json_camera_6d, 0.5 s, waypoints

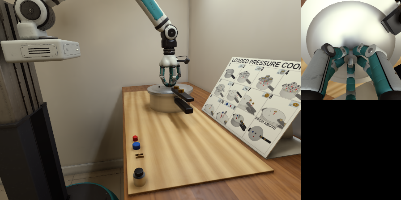R 104 -91 921, 5 95 30, -100 6 -2, 24, tips 0 -20 147, 19 -6 148, 12 16 147, -12 16 147, -20 -6 147. Base. Camera 328, -4 -95 -30
{"arm": {"position": [0.104, -0.091, 0.921], "rotation": [0.031, 0.295, -0.955, -0.998, 0.056, -0.015], "gripper": 0.024, "thumb": [0.000, -0.020, 0.147], "index": [0.019, -0.006, 0.148], "middle": [0.012, 0.016, 0.147], "ring": [-0.012, 0.016, 0.147], "little": [-0.020, -0.006, 0.147]}, "base": [0.000, 0.000, 0.000]}

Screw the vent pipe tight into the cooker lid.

{"arm": {"position": [0.104, -0.091, 0.921], "rotation": [-0.111, 0.298, -0.948, -0.993, 0.012, 0.120], "gripper": 0.007, "thumb": [0.000, -0.014, 0.143], "index": [0.011, -0.003, 0.142], "middle": [0.006, 0.008, 0.141], "ring": [-0.008, 0.010, 0.143], "little": [-0.011, -0.004, 0.142]}, "base": [0.000, 0.000, 0.000]}
